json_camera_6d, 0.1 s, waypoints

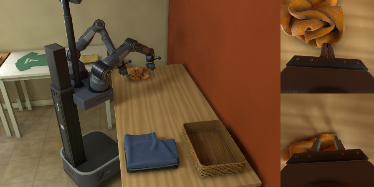R 108 -176 2447, 14 84 53, 30 47 -83, 46. L -101 -136 2403, 44 72 54, 13 54 -83, 2. Base. Camera 1111, -3 -86 -50
{"right": {"position": [0.108, -0.176, 2.447], "rotation": [0.942, -0.276, 0.189, 0.304, 0.473, -0.827], "gripper": 0.046}, "left": {"position": [-0.101, -0.136, 2.403], "rotation": [0.891, -0.431, -0.143, 0.131, 0.544, -0.829], "gripper": 0.002}, "base": [0.000, 0.000, 0.000]}

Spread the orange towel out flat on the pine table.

{"right": {"position": [0.107, -0.165, 2.455], "rotation": [0.951, -0.253, 0.175, 0.280, 0.476, -0.834], "gripper": 0.046}, "left": {"position": [-0.101, -0.135, 2.403], "rotation": [0.890, -0.435, -0.140, 0.134, 0.541, -0.830], "gripper": 0.001}, "base": [0.000, 0.000, 0.001]}
